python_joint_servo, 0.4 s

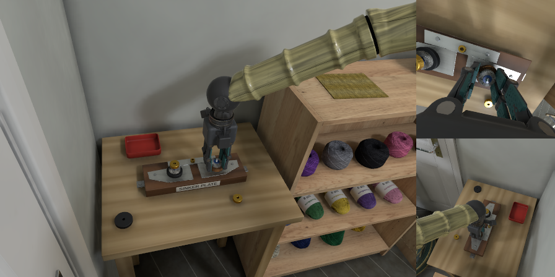R joints 136 23 34 105 -49 -54 63, 732 -130 886, 0 0 -100, -29 -96 0, 34. Torso joints 501. Base. Camera 242 249 1512, 61 -43 -66, -52 -85 7
arm.servo_j([2.369, 0.397, 0.585, 1.824, -0.861, -0.950, 1.106])
arm.gripper.move(0.034)
torso.move(0.501)
base.move(0.000, 0.000, 0.000)

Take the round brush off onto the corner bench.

arm.servo_j([2.372, 0.395, 0.581, 1.827, -0.865, -0.949, 1.108])
arm.gripper.move(0.044)
base.move(0.000, 0.000, -0.001)
